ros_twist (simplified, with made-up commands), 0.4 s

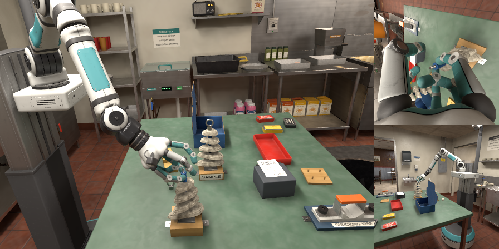R 613 -404 199, 72 -5 -70, -52 63 -58, 40, tips 0 -49 146, 11 -6 143, -12 -17 93, -9 10 143, -47 -15 147. Base. Camera 654 -1022 633, -3 91 -41, 100 1 -5

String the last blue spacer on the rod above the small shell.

twist: {linear: {x: 0.000, y: 0.000, z: -0.001}, angular: {x: 0.00, y: 0.00, z: 0.00}}
gripper: {position: 0.043}
thumb: {thumb_x: 0.000, thumb_y: 0.000, thumb_z: 0.000}
index: {index_x: 0.040, index_y: -0.020, index_z: 0.018}
middle: {middle_x: 0.000, middle_y: 0.000, middle_z: 0.000}
ring: {ring_x: -0.032, ring_y: 0.031, ring_z: 0.017}
little: {little_x: 0.000, little_y: 0.000, little_z: 0.000}
cmd_vel: {linear: {x: 0.000, y: 0.000}, angular: {z: 0.000}}
